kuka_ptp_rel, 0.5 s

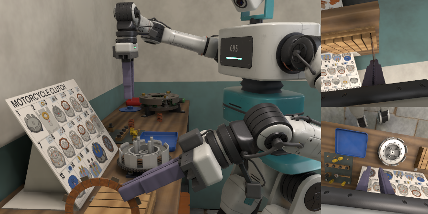R joints 106 20 -89 82 -76 99 -95, 488 -71 1040, 0 0 -100, 38 93 0, 26. L joints 4 49 14 100 77 -54 -28, 580 413 948, 82 -34 -46, 38 92 0, 2. Torso joints 343. Base. Camera 657 900 1196, -27 -94 -20, -96 28 -2

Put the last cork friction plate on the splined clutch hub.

L: PTP_REL {A1 2.54, A2 2.86, A3 0.47, A4 1.82, A5 0.33, A6 -2.81, A7 4.30}
L: GRIP(0.0)
